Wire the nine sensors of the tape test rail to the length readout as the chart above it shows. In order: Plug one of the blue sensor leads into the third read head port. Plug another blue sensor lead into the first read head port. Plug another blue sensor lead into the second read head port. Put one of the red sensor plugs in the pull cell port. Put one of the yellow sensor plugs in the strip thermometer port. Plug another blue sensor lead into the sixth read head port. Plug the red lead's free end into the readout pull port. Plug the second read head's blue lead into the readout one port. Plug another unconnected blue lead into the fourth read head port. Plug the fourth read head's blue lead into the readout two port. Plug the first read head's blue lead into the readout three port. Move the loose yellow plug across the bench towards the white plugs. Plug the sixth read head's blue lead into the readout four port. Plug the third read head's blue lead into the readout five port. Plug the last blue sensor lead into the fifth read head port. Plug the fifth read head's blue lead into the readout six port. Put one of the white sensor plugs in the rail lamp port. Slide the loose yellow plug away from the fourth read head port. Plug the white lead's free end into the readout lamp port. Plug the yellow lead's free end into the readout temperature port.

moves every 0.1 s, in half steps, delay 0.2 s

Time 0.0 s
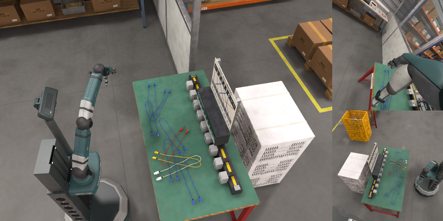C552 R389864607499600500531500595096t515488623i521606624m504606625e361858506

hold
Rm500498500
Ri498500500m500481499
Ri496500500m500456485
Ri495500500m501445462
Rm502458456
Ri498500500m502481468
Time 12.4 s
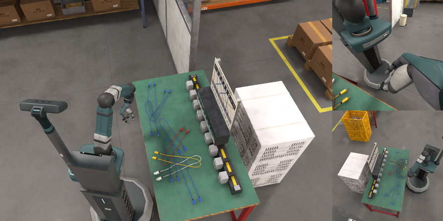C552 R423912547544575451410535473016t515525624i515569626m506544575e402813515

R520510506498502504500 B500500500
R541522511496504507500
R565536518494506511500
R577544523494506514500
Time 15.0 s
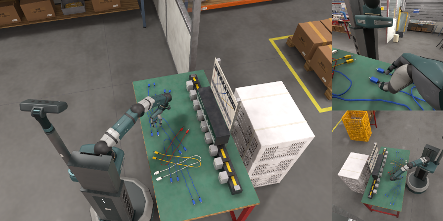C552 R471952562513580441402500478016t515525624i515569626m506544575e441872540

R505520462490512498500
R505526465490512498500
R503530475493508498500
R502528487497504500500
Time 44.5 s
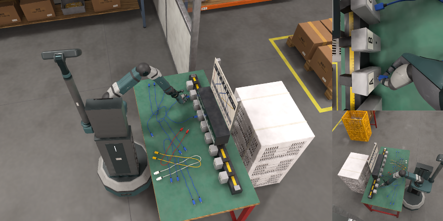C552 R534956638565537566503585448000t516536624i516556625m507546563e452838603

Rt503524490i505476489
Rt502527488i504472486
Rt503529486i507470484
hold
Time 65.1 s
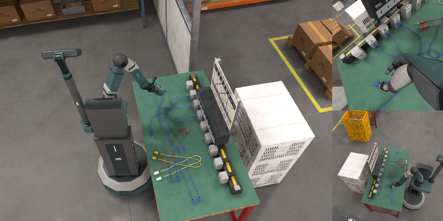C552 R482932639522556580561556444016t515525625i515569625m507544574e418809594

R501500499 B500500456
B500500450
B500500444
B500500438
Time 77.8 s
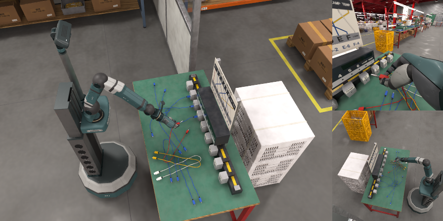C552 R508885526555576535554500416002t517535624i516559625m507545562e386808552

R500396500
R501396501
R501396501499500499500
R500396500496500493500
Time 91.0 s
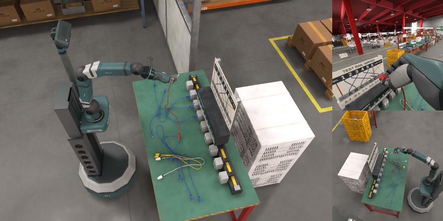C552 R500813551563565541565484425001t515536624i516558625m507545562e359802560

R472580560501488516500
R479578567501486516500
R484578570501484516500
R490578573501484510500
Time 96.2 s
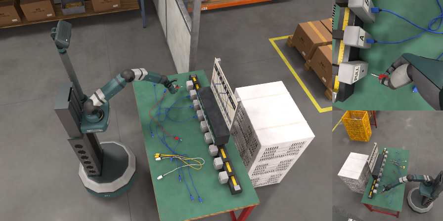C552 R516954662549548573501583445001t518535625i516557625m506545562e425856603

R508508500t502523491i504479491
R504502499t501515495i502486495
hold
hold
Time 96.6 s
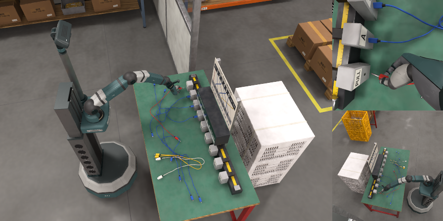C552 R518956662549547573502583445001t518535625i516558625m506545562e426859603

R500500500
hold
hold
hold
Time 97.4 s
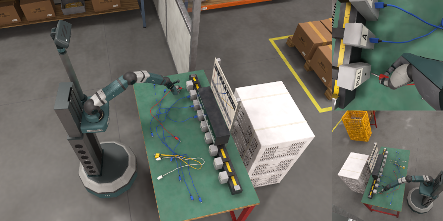C552 R519956662549546574506583445002t518535625i516558625m506545562e426859603

R508498500499488487500
R506500500500494492500
R503500500500496494500
hold
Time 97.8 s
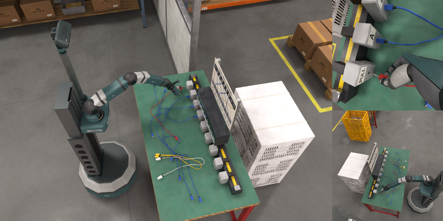C552 R521956663547542578518582445002t518535625i516558625m506545562e426860602

Rt500516495i503485494
hold
hold
hold
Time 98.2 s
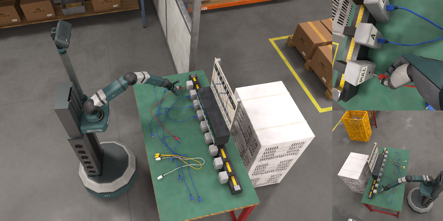C552 R521956663546542578519581445002t518535625i517558625m506545562e426860602

R510500502501500499500
R517500503503502497500
R517500503
R514498503
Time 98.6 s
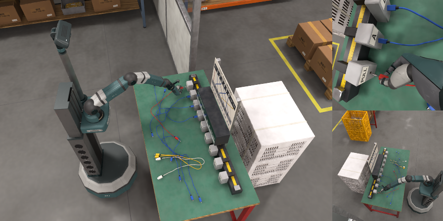C552 R523956663548541578520582446002t518535625i517558625m506545562e427861602

hold
hold
R500498500t500519493i503481492
Rt500516494i502484494
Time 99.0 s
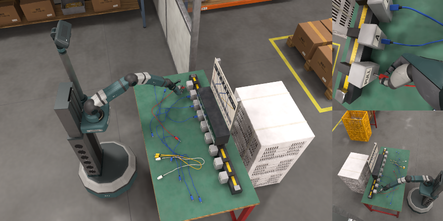C552 R524956664548541578520582446002t518535625i517558625m506545562e427863602

hold
Rt500519493i502481492
Rt499517494i502483493
R500500500t499516494
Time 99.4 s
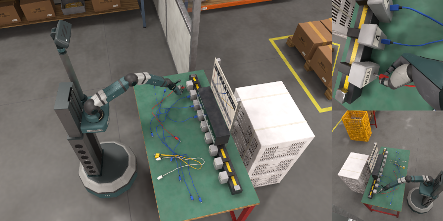C552 R524955664548541578520582446002t518535625i517558625m506545562e427863602

R504500502t500521492i502479491
R508502503t500517494i503483494
R511500503
R513498502t500519493i503481492
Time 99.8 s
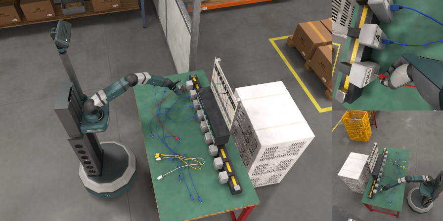C552 R525956664548541578520582446002t518535625i516558625m506545562e428864603

R514498503t501523491i504478490
R515500505t502526489i505474488
R514500503t503530487i506471486
R514498503t503533484i505469483
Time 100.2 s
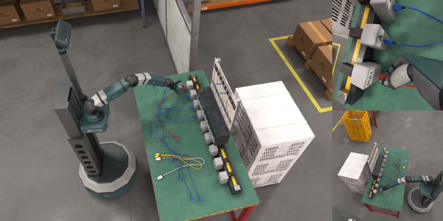C552 R527956664548541578519581445001t517535625i517558625m506545562e428866603

R517498506t503536482i507466481
R518496507501500499500
R522496509t504535482
R524496510t504536481
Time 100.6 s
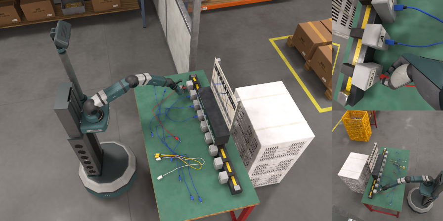C552 R528956665548541578519581445001t516536624i516558625m506545562e429868603

R521496510
R515494510
hold
hold
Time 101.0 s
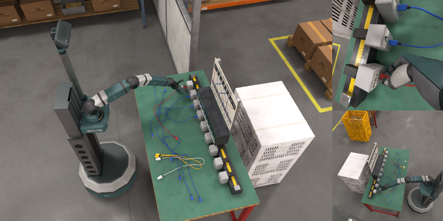C552 R530955665548541577519581445000t516537624i516559625m506545562e429871603

R513496510
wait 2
R507498504t502518493i504481493
R503500500t500499500i500499500
R503500500t500498500i499502500
R503500500t499496500i498504500
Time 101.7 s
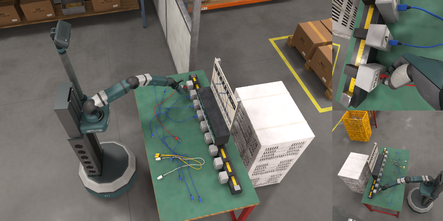C552 R530955665548541578519581445001t517536624i517560626m506545562e429870603

R501500501500500500500t500491500i499508499m500500502
R499498499t500491500i500508499m500499507
R490492487t500494500i500503500m500499505
R481484474500502500500t499498500m500499507
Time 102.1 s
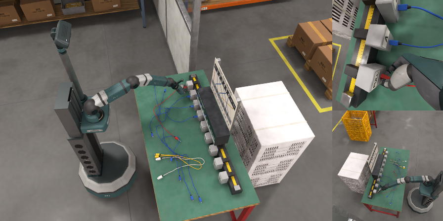C552 R531955665548541578520581445010t516530624i515566625m506545563e429870603

R470470465m500500505
R463458464500502500500m500500505
R464456468t500501500m500500502
R469462477m500500502
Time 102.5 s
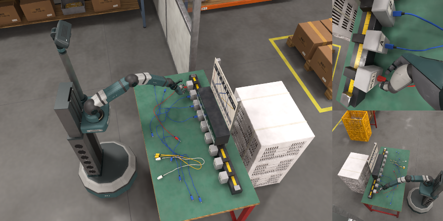C552 R526951660549540577519581445014t515526624i515568626m506544571e427857600

R480474485m500500502
R486482491
R493490496
R496496498
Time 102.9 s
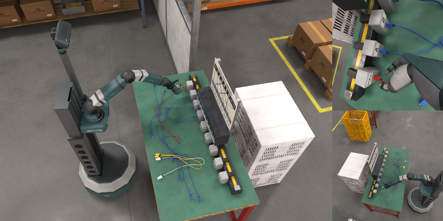C552 R521944655550540577519581445013t515527624i515567626m506543574e423848597

hold
hold
hold
R489486477489490503500t500498500i500502500
R478474454476478504500
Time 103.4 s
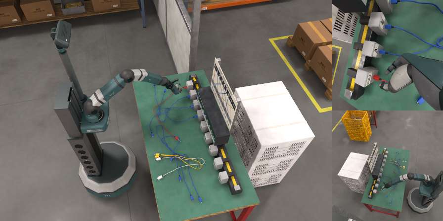C552 R520943655550541577519581445013t515527624i515567626m506543574e423847597

R468460429466464505500
R461458413459452509500
R455462404456446512500
R455470401460444516500
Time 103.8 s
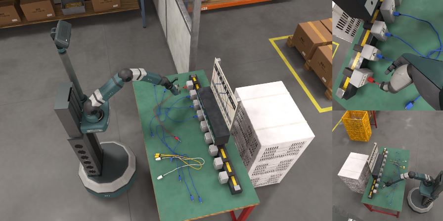C552 R513936641530559575531568434016t515525624i516569626m506544574e419837590

R457482403463442519500
R457490403467440521500
R454496403471438522500
R453498401475436526500
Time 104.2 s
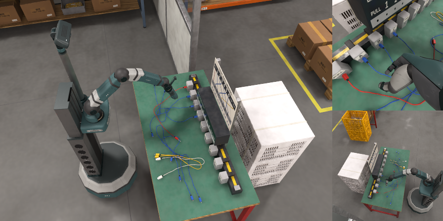C552 R504933623498578563550555433016t515525624i516569626m506544574e417830581

R454500400480436528500
R455502401485436528500
R453502401491434531500
R451502400497434531500
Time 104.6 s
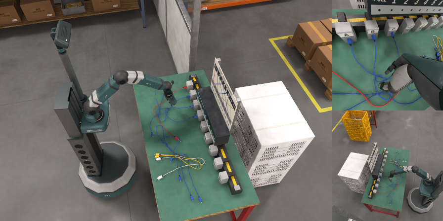C552 R492932598456582536568557454016t515525624i516569626m506544574e418829574

R453504401502436531500
R450504401508438531500
R448504403512438533500
R448504403518438533500
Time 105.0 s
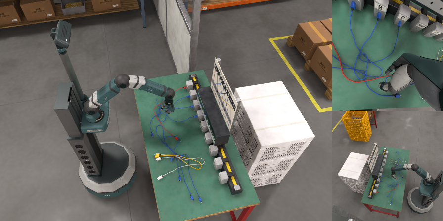C552 R481933576429570509569572487016t515525624i516569626m506544574e421831566

R448504403523440530500
R447504401529442530500
R445504400535444528500
R445504403539448526500
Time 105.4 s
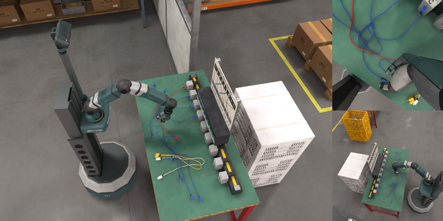C552 R471933557418555487552583520016t515525624i516569626m506544574e424835556

R444502401545450524500
R445502406548454521500
R452500416546464517500
R463500433539472512500
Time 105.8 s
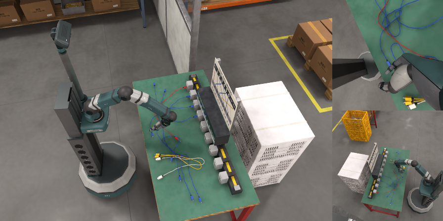C552 R458933531417547469519575563016t515525624i516569626m506544574e426839544

R475500454530482508500
R484502471518488505500
R492500486510494502500
R496500496504496502500
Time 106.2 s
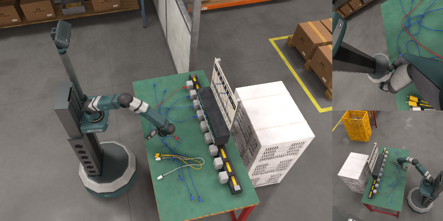C552 R453933519419549467503559580016t515525624i516569626m506544574e426843536

R500500500501498501500
hold
hold
hold
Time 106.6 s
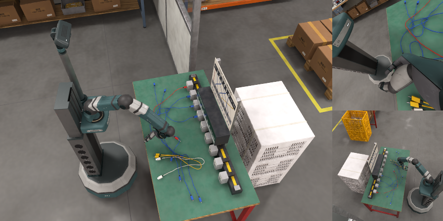C552 R452933519419549467502557582016t515525624i516569626m506544574e426844536

B503500500
B514500500
B529500500
B543500500
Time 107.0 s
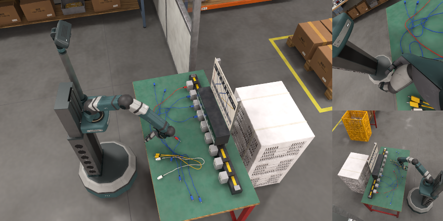C552 R454932519419549467502558582016t515525624i516569626m506544574e428844536

B553500501
R500500500 B558500501
B560500501
B557500500
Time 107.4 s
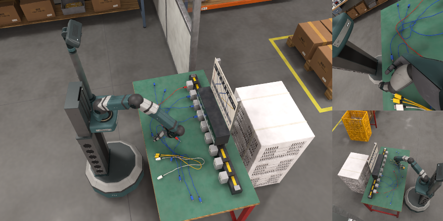C552 R475933520419549467502558582016t515525624i516569626m506544574e449844537

B549500500
B538500500
B524500501
hold
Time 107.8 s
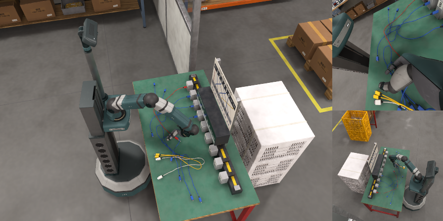C552 R496933522419549467501558582016t515525624i516569626m506544574e470844539

hold
hold
hold
hold
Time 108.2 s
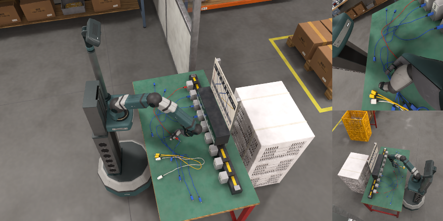C552 R498933522419549467501558582016t515525624i516569626m506544574e472844539

hold
R490504487513492502500
R481510471527482502500
R470516454542474501500
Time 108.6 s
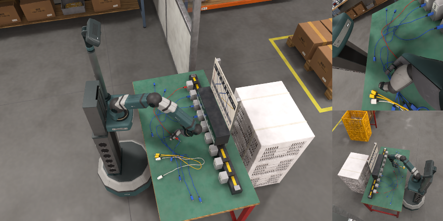C552 R497933521420550467499555583016t515525624i516569626m506544574e472844538

R462518445554470501500
R459524443561470500500
R463532444560474496500
R474550461544484497500
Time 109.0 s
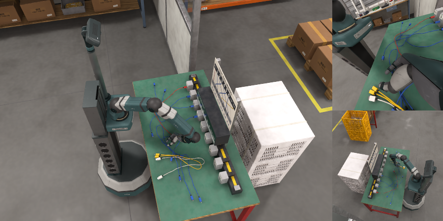C552 R490937510426561472481521596016t515525624i516569626m506544574e472851529

R486562480526492498500
R496556496510496499500
R500540503
R500522503
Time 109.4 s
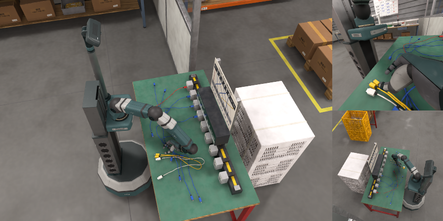C552 R487950504428567481474500596016t515525624i516569626m506544574e473861523

R501510501
hold
hold
R500500500
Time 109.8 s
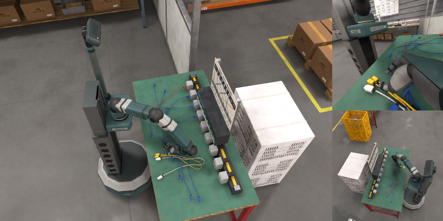C552 R487952505429567480473500596016t515525624i516569626m506544574e474863523

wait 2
R463508511498504504500
R430516520498510507500
R430520520498510507500
R453524512500508506500
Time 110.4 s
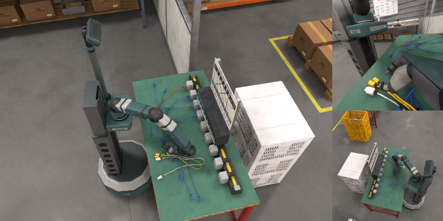C552 R480954507426565482477500597016t515525624i516569626m506544574e472860522

R477528505
R490526501
R497516500
R500506500500500500500
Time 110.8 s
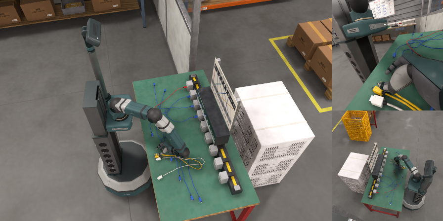C552 R473959508424563484480500598016t515525624i516569626m506544574e472861520

hold
Rt497499500
Rt496499501
R499502493500502500500
R502502484500504500500t495499500
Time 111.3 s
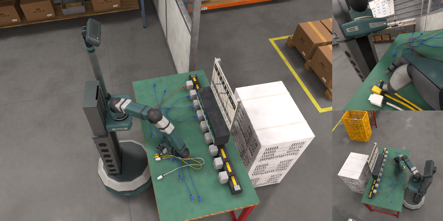C552 R473959508424563484480500598016t518525624i516569626m506544574e472862520

R503502480500504500500t495498500
R503502477500504500500t495498500
R502502479500504500500t495498500
R503500480500504500500t498499500
